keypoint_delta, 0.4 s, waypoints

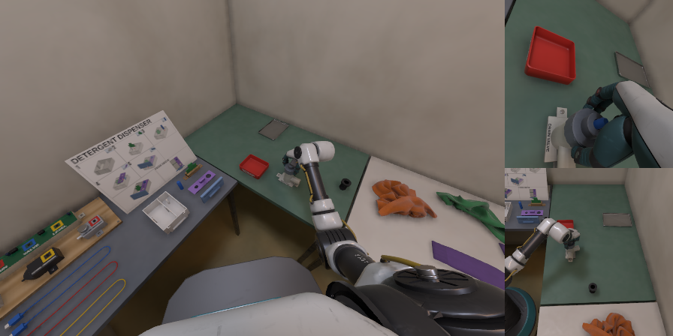R 183 621 516, 0 100 0, -48 0 88, 49, tips 15 15 124, 24 79 125, 6 78 125, -10 41 57, -22 41 51. Base. Camera 719, 0 77 64, 100 0 0

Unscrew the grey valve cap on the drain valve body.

R500499501519500548479499449t501522496i499488499m500490498r499501499l501499501 B500500500
